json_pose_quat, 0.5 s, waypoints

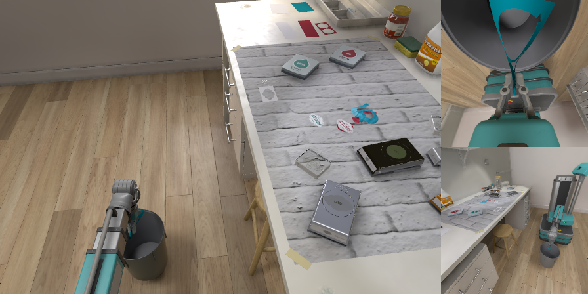R 576 -71 343, -31 6 -95, -18 -98 0, 2. Camera -92 -349 1447, 69 -8 -72, -13 -99 -2
{"arm": {"position": [0.576, -0.071, 0.343], "rotation": [0.015, -0.983, 0.090, 0.158], "gripper": 0.002}}

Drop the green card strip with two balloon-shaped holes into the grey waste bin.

{"arm": {"gripper": 0.056}}
